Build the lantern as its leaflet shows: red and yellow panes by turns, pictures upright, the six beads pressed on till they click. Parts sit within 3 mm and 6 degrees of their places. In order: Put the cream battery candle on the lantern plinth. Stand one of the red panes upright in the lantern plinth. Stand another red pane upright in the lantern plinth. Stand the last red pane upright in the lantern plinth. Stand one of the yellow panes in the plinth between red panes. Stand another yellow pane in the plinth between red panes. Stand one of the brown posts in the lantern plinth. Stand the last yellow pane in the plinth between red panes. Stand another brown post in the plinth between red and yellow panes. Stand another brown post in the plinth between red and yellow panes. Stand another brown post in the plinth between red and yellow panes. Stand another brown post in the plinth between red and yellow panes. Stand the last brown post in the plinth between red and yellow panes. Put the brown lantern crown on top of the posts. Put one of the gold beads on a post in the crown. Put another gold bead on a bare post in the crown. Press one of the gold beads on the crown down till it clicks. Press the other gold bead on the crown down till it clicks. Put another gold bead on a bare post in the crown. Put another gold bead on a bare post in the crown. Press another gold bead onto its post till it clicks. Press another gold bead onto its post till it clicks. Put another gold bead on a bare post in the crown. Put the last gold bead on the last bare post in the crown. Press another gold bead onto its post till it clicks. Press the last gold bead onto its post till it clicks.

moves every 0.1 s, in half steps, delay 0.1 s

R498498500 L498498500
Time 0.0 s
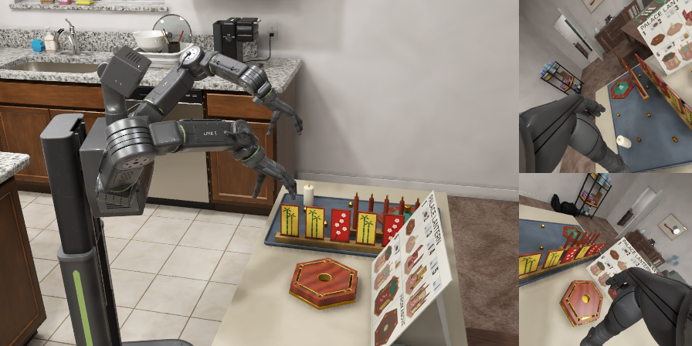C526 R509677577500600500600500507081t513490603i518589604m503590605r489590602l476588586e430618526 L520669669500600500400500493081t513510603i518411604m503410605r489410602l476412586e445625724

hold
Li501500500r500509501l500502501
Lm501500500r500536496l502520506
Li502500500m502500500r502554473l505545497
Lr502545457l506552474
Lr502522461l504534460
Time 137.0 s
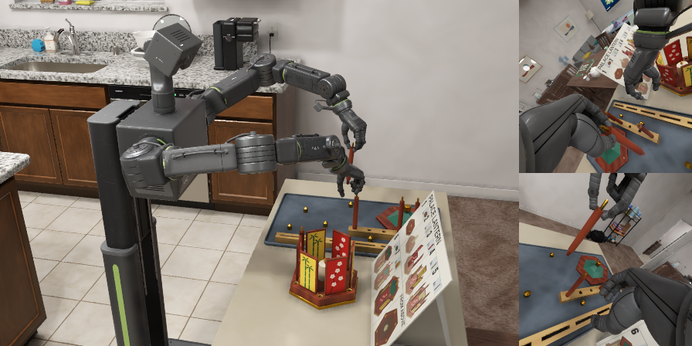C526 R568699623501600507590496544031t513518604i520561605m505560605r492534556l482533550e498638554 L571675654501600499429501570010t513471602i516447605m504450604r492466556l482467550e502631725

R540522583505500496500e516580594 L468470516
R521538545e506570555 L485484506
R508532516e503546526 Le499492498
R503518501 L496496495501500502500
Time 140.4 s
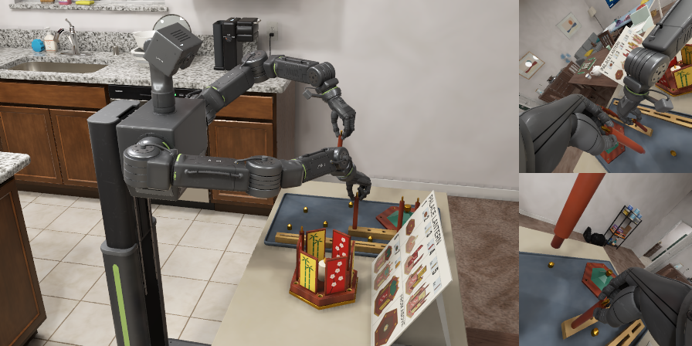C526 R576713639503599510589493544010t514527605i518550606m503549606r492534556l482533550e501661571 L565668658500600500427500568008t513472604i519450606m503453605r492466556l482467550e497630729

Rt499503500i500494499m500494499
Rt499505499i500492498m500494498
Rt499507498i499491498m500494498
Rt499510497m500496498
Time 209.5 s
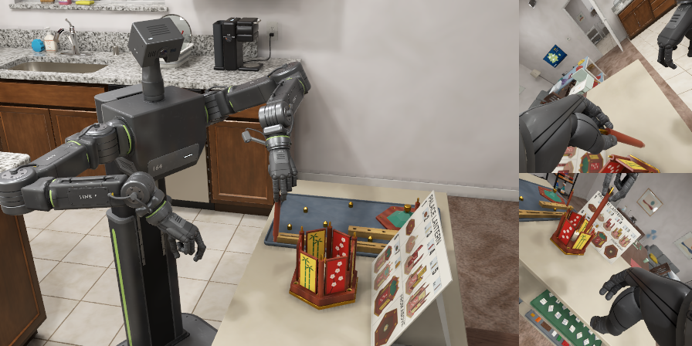C526 R456692528500600500599500483034t512516604i520562606m505563605r492534556l482533550e358652539 L514668557501600500485500599007t512473605i517452605m502453606r492466556l482467550e524621654

L629496498501476496500
L631496496501476496500
L631496496499476494500
L631502496501476493500
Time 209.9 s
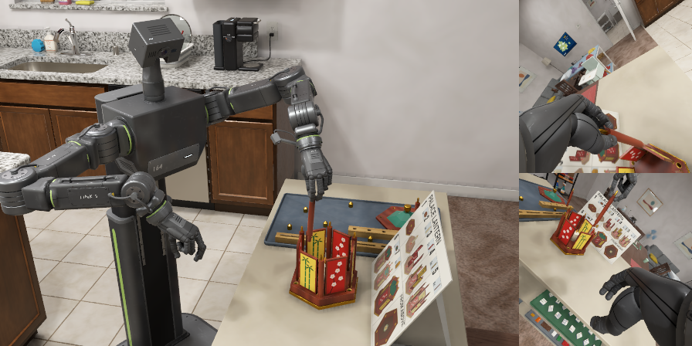C526 R456692528500600500599500483034t512516604i520562606m505563605r492534556l482533550e358652539 L536667555503600501472499596007t512473605i517452605m502453606r492466556l482467550e525624653

L628512496501476493500
L609544497501480493500e491540460
L584578497499484494500e496548466
L551606500
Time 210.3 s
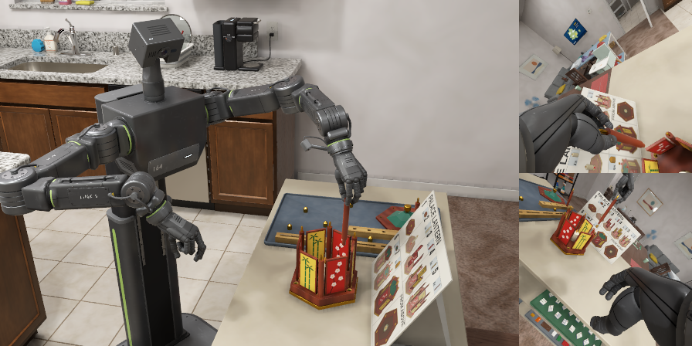C526 R456692528500600500599500483034t512516604i520562606m505563605r492534556l482533550e358652539 L557672554506600503460500592007t512473605i517452605m502453606r492466556l482467550e525630648

L523622503
L506628505
L499624504
L498600503
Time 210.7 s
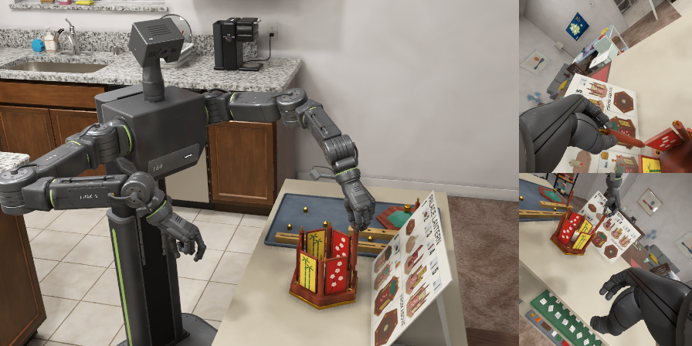C526 R456692528500600500599500483034t512516604i520562606m505563605r492534556l482533550e358652539 L561692554507600503457500591007t512473605i517452605m502453606r492466556l482467550e526640646

L498572503e498536486
L498540503
L498518503
hold
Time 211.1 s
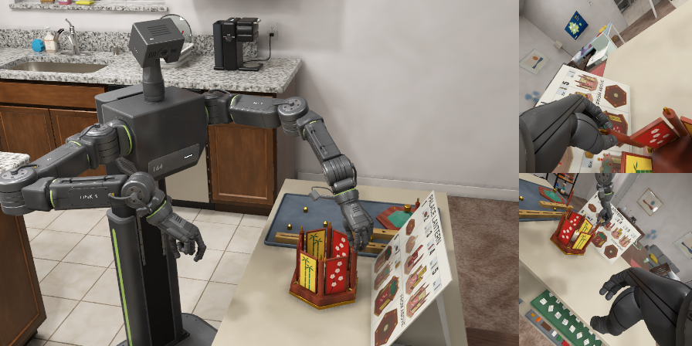C526 R456692528500600500599500483034t512516604i520562606m505563605r492534556l482533550e358652539 L561704554507600503457501591007t512473605i517452605m502453606r492466556l482467550e526646645

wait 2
L498500506
L497502508
L494504511
L493504512500498500500
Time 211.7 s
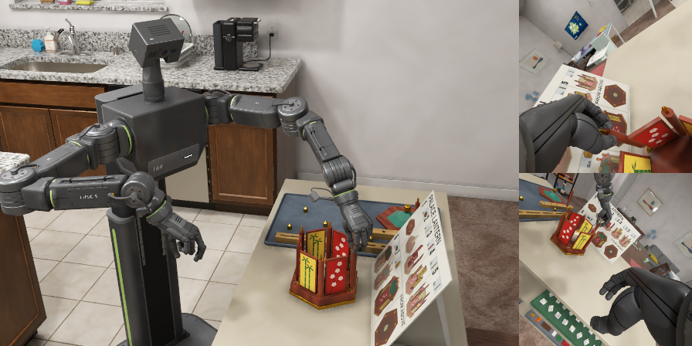C526 R456692528500600500599500483034t512516604i520562606m505563605r492534556l482533550e358652539 L561705554507600503458501591007t512473605i517452605m502453606r492466556l482467550e527646645

L493506512502498501500
L494506511
L495508509
L497510508
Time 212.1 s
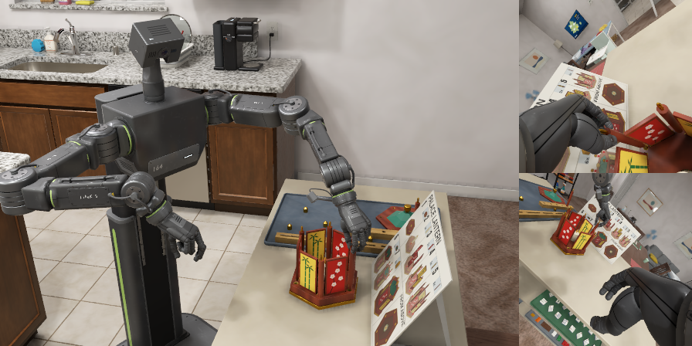C526 R456692528500600500599500483034t512516604i520562606m505563605r492534556l482533550e358652539 L560706556507600503457500590007t512473605i517452605m502453606r492466556l482467550e527646646

L498512506
L499512504
L499512504
L499512504
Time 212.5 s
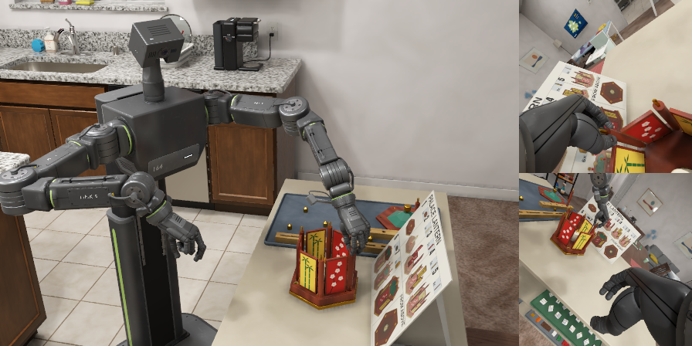C526 R456692528500600500599500483034t512516604i520562606m505563605r492534556l482533550e358652539 L560709556507600503457500590007t512473605i517452605m502453606r492466556l482467550e528647646

L499510504
hold
hold
hold
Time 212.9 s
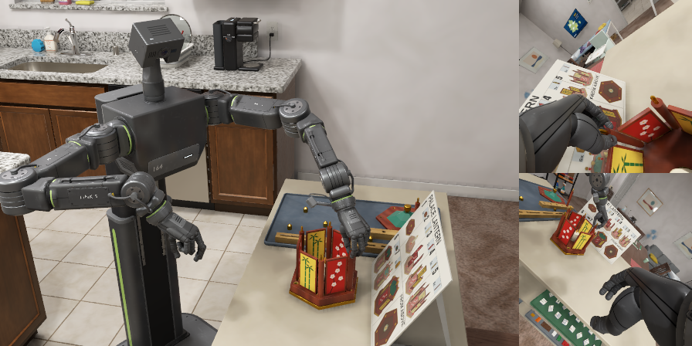C526 R456692528500600500599500483034t512516604i520562606m505563605r492534556l482533550e358652539 L560710556506600503457500590007t512473605i517452605m502453606r492466556l482467550e528648646

L498498503t500499499i500501500m501500499
Lt500499500i500501500m501500500
Lt500501500i500499500m500499500
Lm499499500
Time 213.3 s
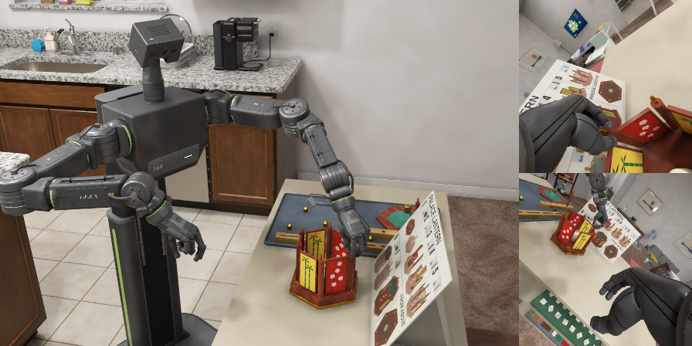C526 R456692528500600500599500483034t512516604i520562606m505563605r492534556l482533550e358652539 L560710556506600503457500590010t512474605i517451605m503452606r492466556l482467550e527648646

Lt500501500i500498500m499498500
Lt500502500i499498500m499497500
L499496504t500505500i500494500m499493500
L499492504t501508499i501490500m501488499
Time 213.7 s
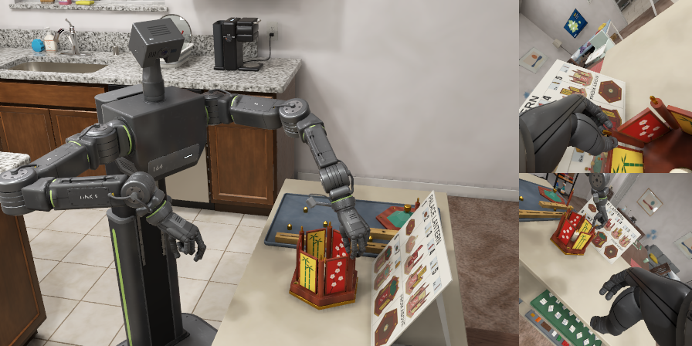C526 R456692528500600500599500483034t512516604i520562606m505563605r492534556l482533550e358652539 L560710556506600503457500590014t512476605i517449605m502450606r492466556l482467550e527648646

L499474504i502492500m502490499
L496456505t500504499i502495500
L484440520500502500500t500501500i502498500m502498500e509460525
L468434541499506502500m502500500e518446548
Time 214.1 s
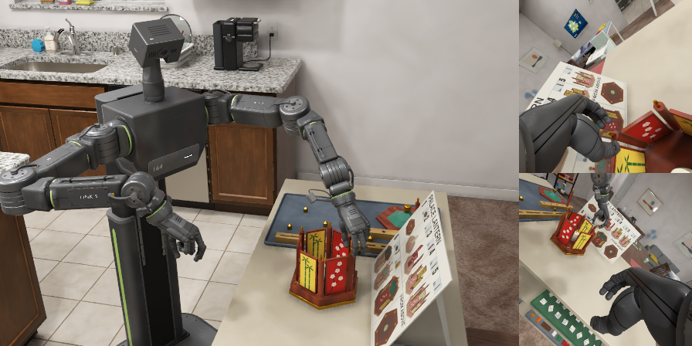C526 R456692528500600500599500483034t512516604i520562606m505563605r492534556l482533550e358652539 L560706556507600503457500590030t513482604i519440605m503439605r492466556l482467550e528646647

L444452571498510503500e529444579
L427474593498514506500m501500500e532454599
L414492608499514507500e530466608
L409500612499516507500e523474607
